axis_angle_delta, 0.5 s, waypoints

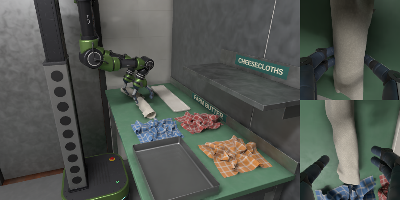R 373 -128 885, 22 1 -97, 97 1 22, 81, tips 0 -50 145, 12 49 147, -12 49 147. L 355 169 831, 13 2 -99, -97 -21 -13, 48, tips 0 32 145, 12 -34 147, -12 -32 147. Base. Camera 36 -1312 1393, 28 88 -39, 95 -31 -1

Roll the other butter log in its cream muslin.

right position: 0.0 0.0 0.0; gripper: 8.2; thumb: 0.0 0.0 0.0; middle: 0.0 0.0 0.0
left position: 3.2 2.0 0.1; rotation: 0.10 -0.79 -0.60 10.9; gripper: 3.4; thumb: 0.0 -2.1 -0.6; index: 0.0 1.8 -0.4; middle: 0.0 1.7 -0.4
base: 0.0 0.0 0.0
